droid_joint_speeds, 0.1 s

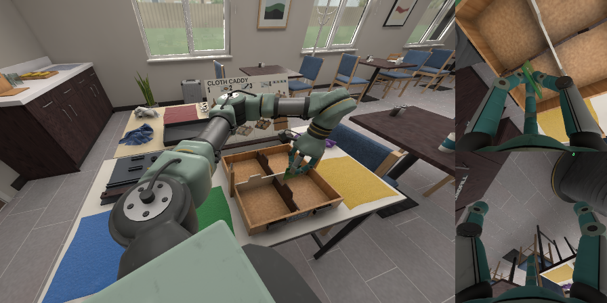R joints -2 126 4 120 -83 88 92, 335 -407 241, 0 0 -100, 0 100 0, 142, tips 0 -82 147, 71 41 147, -71 41 147. L joints 91 45 -82 97 -134 139 76, 466 266 142, -20 6 -98, 27 96 0, 0, tips 0 11 147, 5 -4 146, -5 -5 146. Torso joints 352. Base. Head 58 40. Camera 70 71 546, 40 65 -64, 85 -53 0

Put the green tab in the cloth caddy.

[0.00, 0.00, 0.00, 0.00, 0.00, 0.00, 0.00, 0.00, 0.000, 0.000, 0.000, 0.000, 0.000, 0.000, 0.000, 0.000, 0.000, -0.02, -0.25, 0.02, -0.13, -0.01, -0.01, 0.12, 0.86, 0.000, 0.000, 0.000, 0.000, 0.000, 0.000, 0.000, 0.000, 0.000, 0.000, 0.000, 0.000, 0.00, 0.00, 0.00]
